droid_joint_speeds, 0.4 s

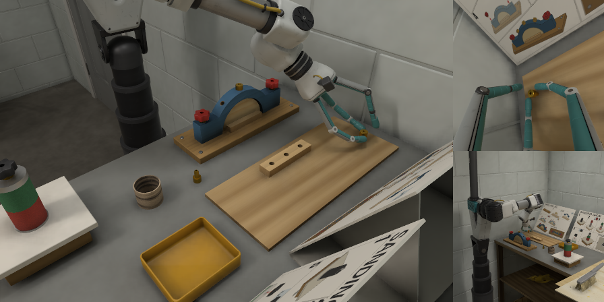R joints 95 -10 -119 66 -121 28 62, 643 342 42, 53 53 -66, -46 -47 -75, 31, tips 0 -22 200, 19 11 200, -19 11 200. Torso joints 373. Camera 1062 -261 517, -69 39 -62, 52 85 -4

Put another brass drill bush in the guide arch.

[0.00, 0.00, 0.00, 0.00, 0.00, 0.00, 0.00, 0.90, 0.000, 0.017, 0.000, -0.017, -0.010, 0.000, 0.016, -0.010, 0.000, 0.000]
